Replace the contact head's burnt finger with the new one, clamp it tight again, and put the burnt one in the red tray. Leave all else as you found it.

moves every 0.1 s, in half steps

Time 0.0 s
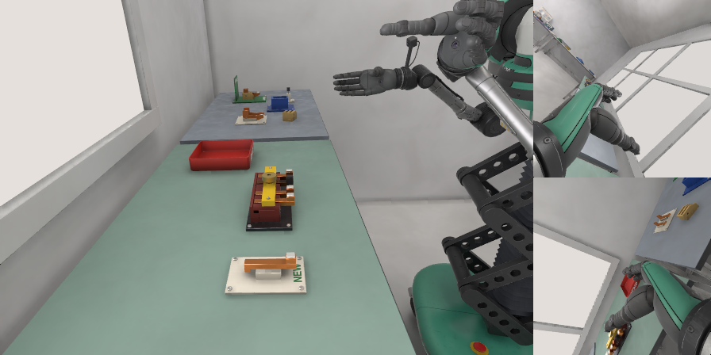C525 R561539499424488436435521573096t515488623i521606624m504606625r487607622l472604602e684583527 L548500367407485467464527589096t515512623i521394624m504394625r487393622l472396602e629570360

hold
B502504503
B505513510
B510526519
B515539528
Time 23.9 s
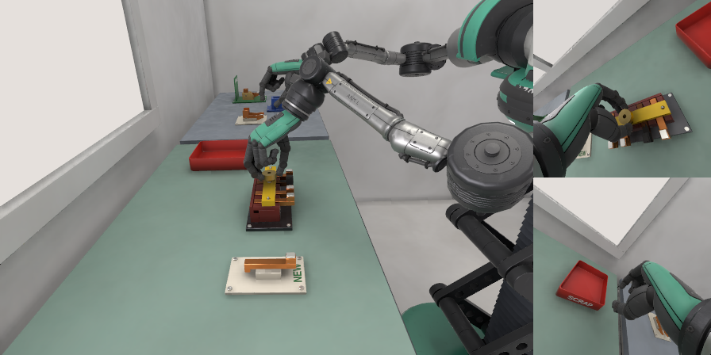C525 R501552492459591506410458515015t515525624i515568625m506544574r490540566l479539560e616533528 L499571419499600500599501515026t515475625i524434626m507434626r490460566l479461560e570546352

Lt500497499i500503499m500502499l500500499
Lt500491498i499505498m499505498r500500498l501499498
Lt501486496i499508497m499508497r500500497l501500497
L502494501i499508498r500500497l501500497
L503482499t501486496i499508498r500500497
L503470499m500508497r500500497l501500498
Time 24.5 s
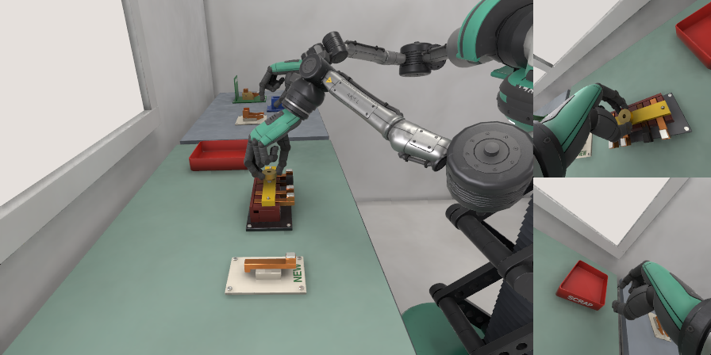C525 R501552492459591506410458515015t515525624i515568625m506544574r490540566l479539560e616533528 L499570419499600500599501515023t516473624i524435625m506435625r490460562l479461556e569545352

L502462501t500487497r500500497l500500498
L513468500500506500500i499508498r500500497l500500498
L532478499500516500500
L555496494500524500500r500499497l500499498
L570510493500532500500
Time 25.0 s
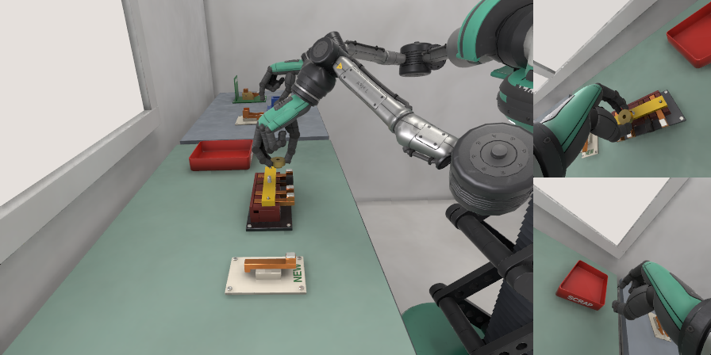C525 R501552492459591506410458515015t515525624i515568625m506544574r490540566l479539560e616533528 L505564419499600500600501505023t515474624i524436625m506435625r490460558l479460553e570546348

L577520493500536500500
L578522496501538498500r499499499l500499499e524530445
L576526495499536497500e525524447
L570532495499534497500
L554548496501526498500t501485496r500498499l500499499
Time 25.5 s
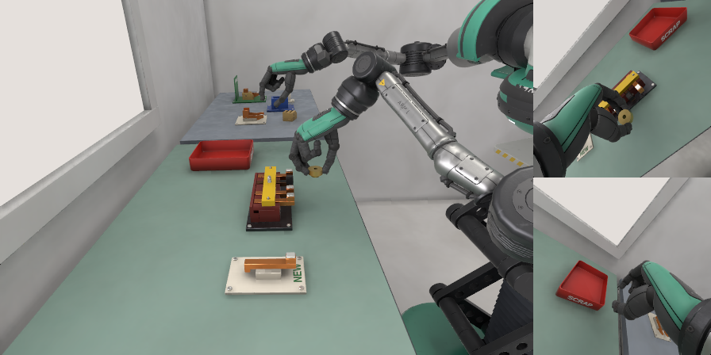C525 R501552492459591506410458515015t515525624i515568625m506544574r490540566l479539560e616533528 L525570417499600500596501473023t515474624i524436625m506435625r490458557l478459552e577554335

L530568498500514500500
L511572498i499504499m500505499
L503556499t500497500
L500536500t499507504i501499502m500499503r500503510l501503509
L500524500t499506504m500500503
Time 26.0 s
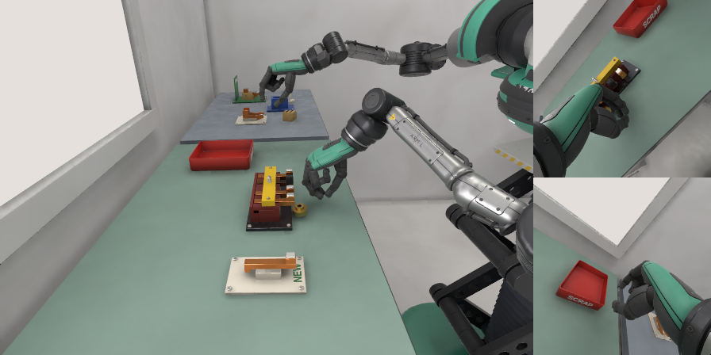C525 R501552492459591506410458515015t515525624i515568625m506544574r490540566l479539560e616533528 L529585417499600500594501467003t516461622i523444624m506443624r490458558l478459553e583560331

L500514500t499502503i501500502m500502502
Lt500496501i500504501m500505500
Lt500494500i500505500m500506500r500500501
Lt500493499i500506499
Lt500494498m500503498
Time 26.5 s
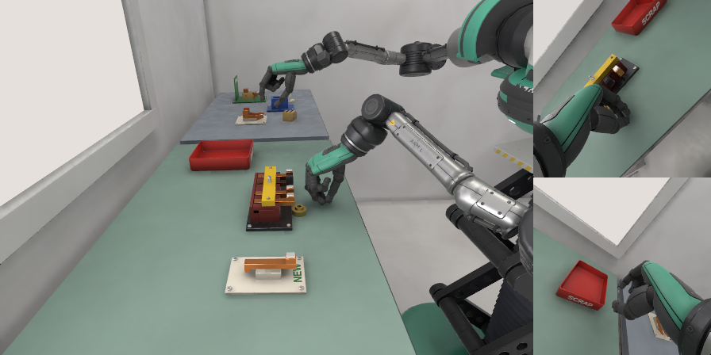C525 R501552492459591506410458515015t515525624i515568625m506544574r490540566l479539560e616533528 L529587417499600500594501467000t515459625i524447626m506448626r490460566l479461560e583561330

L500498500500498500500m500501498r500500499l500500499
L500492500504492501500t500503500i500495500m500495500
L501484498505484504500t500513501i501487501m500486501r501500500l501500500
L503476497507476505500t500517501i500484500m500484501r500500501l500500501
L503472497509470505500i500488500m500488500
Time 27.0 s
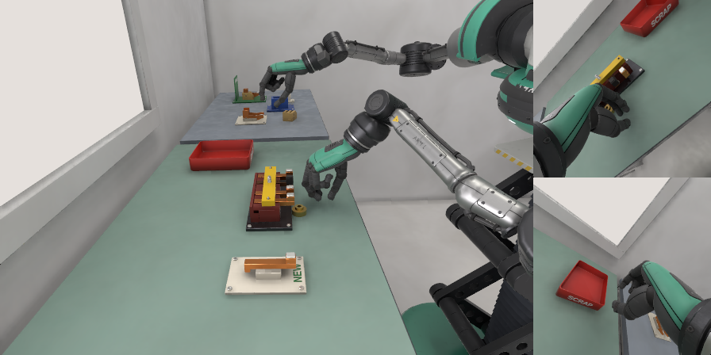C525 R501552492459591506410458515015t515525624i515568625m506544574r490540566l479539560e616533528 L529584417497600503597504477017t515469625i524437626m506436626r490460566l479461559e584561331

L502478494510468508500
L503484492510466508500
L503488491511466506500
L503488491511468506500
L503488491510468508500
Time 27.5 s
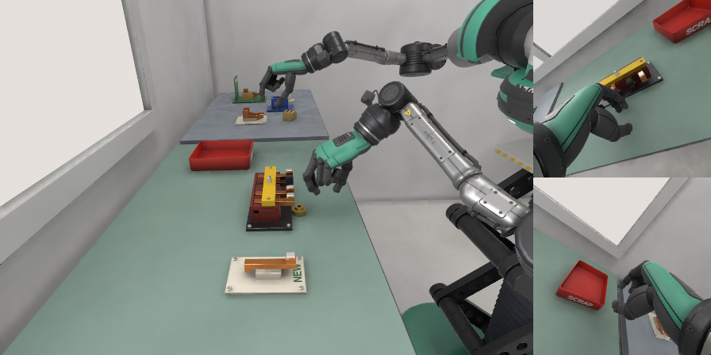C525 R501552492459591506410458515015t515525624i515568625m506544574r490540566l479539560e616533528 L529579415489599512599510508029t515475625i524431626m506431625r490460566l478461560e586565334

L505490493508472507500
L503492497507478505500
L501496498506486502500
L501498498
hold
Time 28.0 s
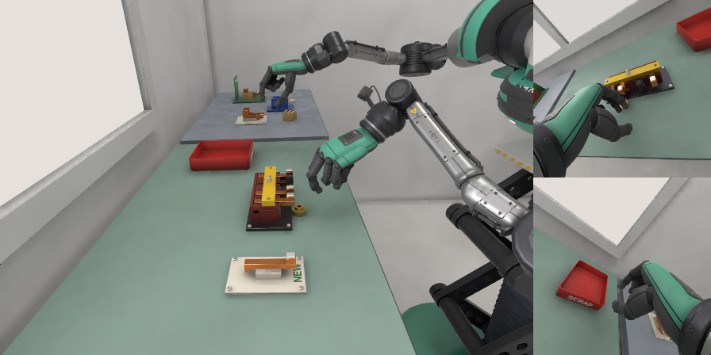C525 R501552492459591506410458515015t515525624i515568625m506544574r490540566l479539560e616533528 L530578414483597516596512525029t515475625i524431626m506431625r490460566l478461560e587567336

hold
hold
Lt500503500i499496501m500502499
Lt500513501i498485502m499514489
Lt500525501i496473501m499524472
Lt500531498i495471497m500522462
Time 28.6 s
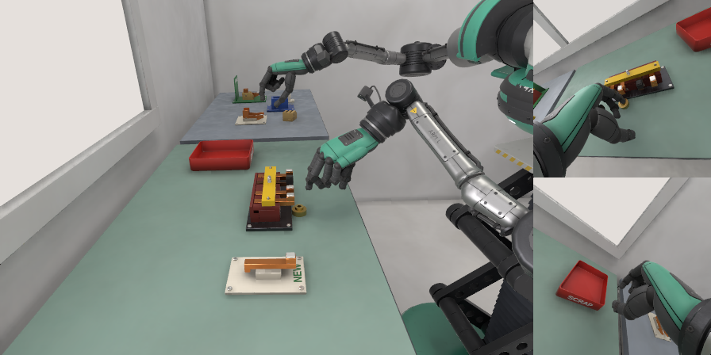C525 R501552492459591506410458515015t515525624i515568625m506544574r490540566l479539560e616533528 L530578414483597516596512525043t515489626i522414628m505447611r490460566l478461560e587567336

Lt500524497i493480496m501510464
Lm501503482
Lm501501493
Lm500499496
hold
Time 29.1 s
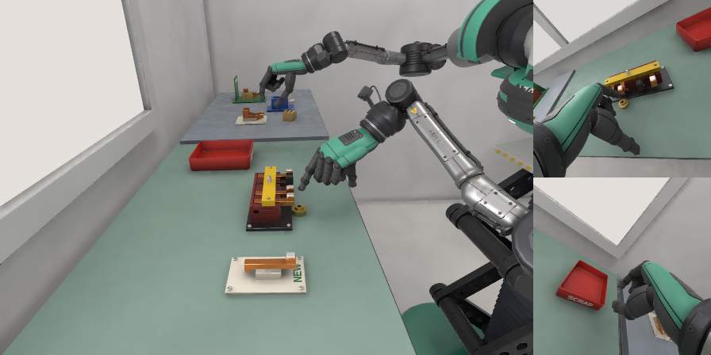C525 R501552492459591506410458515015t515525624i515568625m506544574r490540566l479539560e616533528 L530578414483597516596512525071t515512623i515394624m506457575r490460566l478461560e587567336

hold
L500500500500498500500i500502501
L499500497501494503500t500494502i500512502
L497500497503486503500t500489502i500517502
L496500494507478505500t500489501i500513500e501502509
L494502494509472505500t500489500i500510500
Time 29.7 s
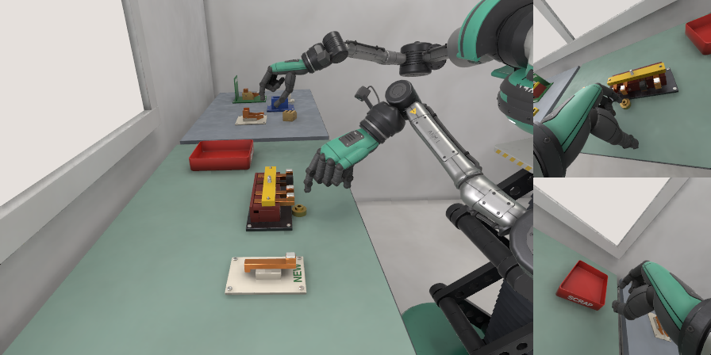C525 R501552492459591506410458515015t515525624i515568625m506544574r490540566l479539560e616533528 L529578413481597516594513532056t515504625i515409626m506456574r490460566l478461560e587567338

L492502493511468506500t500491500i500511500
L492502493511466506500t500490500i500506500
L494502494510466508500t500490500i500504500
L494502494510466508500t500491500i500503500
L493502495510466508500t500501500i500504500l501500499
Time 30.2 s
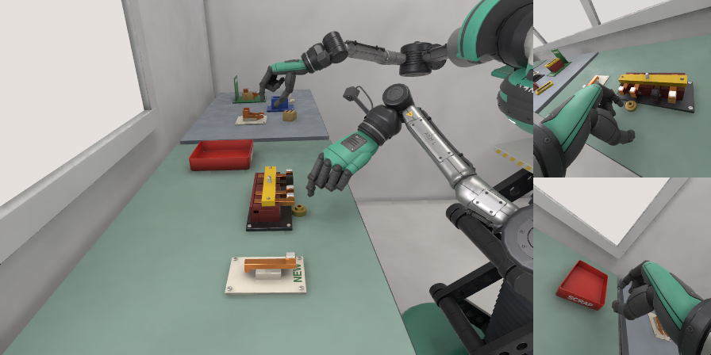C525 R501552492459591506410458515015t515525624i515568625m506544574r490540566l479539560e616533528 L526578412469593519577513562033t515487625i515421626m506456574r490460566l478461560e589570343

L491502495512466508500t500497500i500510499m500500498r500500498l501500498
L492504493513466507500i500501500m500501500r500499500l501500500
L492502493511466506500i500498500m500500501r500500501e500502523
L494502494510468508500r500500501l500500501
L493502495510468508500
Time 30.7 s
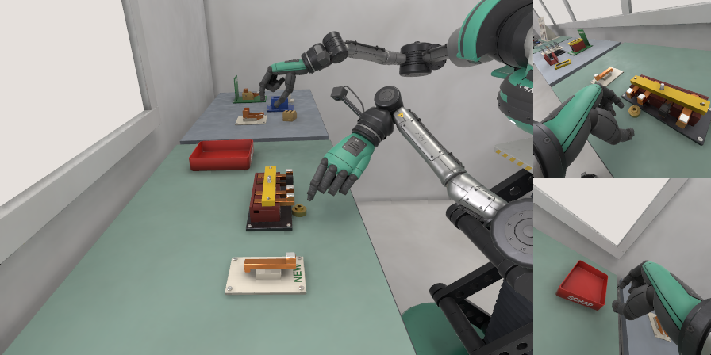C525 R501552492459591506410458515015t515525624i515568625m506544574r490540566l479539560e616533528 L524579410458589517554509584029t515484625i515423625m506456574r490460566l479461560e590571350

L491502495511466506500e521512543
L491502495511466506500e532518554
L493504495511468506500e534516554
L495504496510470508500e526508547
L495502496508476507500
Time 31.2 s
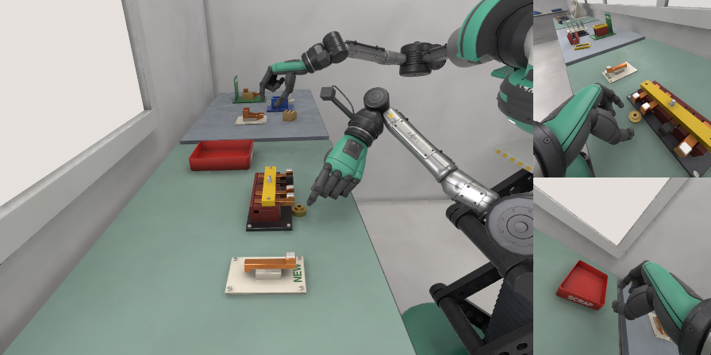C525 R501552492459591506410458515015t515525624i515568625m506544574r490540566l479539560e616533528 L521579408449585512527502596030t515484625i515423625m506456575r490460566l479461560e597574362

L497500497505484504500e510500525
L498500499502492501500
hold
hold
hold
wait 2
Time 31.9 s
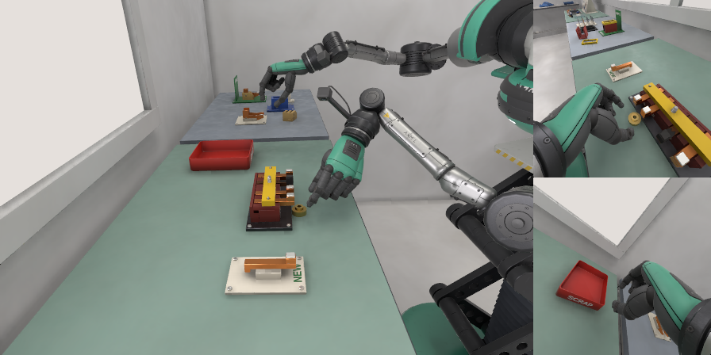C525 R501552492459591506410458515015t515525624i515568625m506544574r490540566l479539560e616533528 L521579408446584510519500598030t515484625i515423625m506456575r490460566l479461560e598574366

hold
L498498499
hold
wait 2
L492512499501498503500e492498493
L481526500e484494484
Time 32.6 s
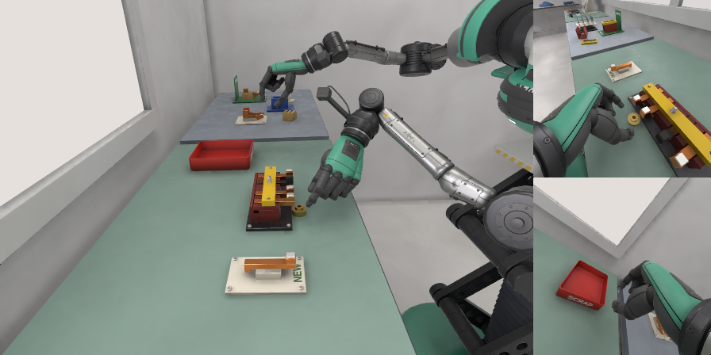C525 R501552492459591506410458515015t515525624i515568625m506544574r490540566l479539560e616533528 L520580408446583510519500598030t515484625i515423625m506456575r490460566l479461560e598574365

L477530500e479492482
L478528501502500501500e479490482
L483524500e484492486
L487518500e488494492
Le493496495
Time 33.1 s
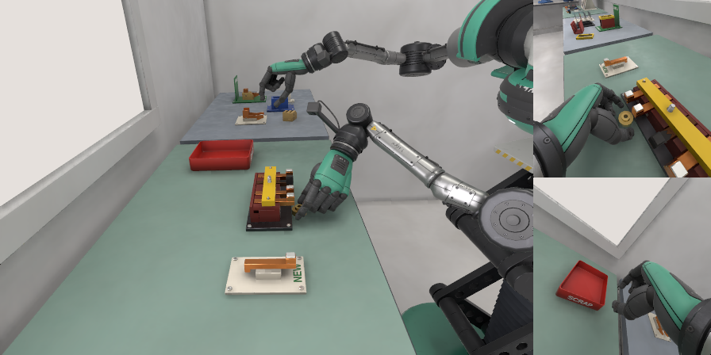C525 R501552492459591506410458515015t515525624i515568625m506544574r490540566l479539560e616533528 L514587409445583511519500598030t515484625i515423625m506456575r490460566l479461560e593571361

hold
L500500500
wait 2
L502502501t500499499
Le493496495
L501502503
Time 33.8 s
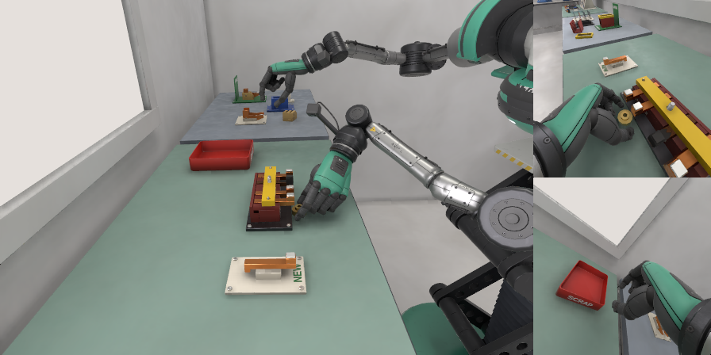C525 R501552492459591506410458515015t515525624i515568625m506544574r490540566l479539560e616533528 L514588409445583511519500598029t516483624i516423625m506456575r490460566l479461560e592571361

hold
Li499500500
hold
Lt499498501i499503500
Lt500496501i500505500
hold
Lt500495500i500505500
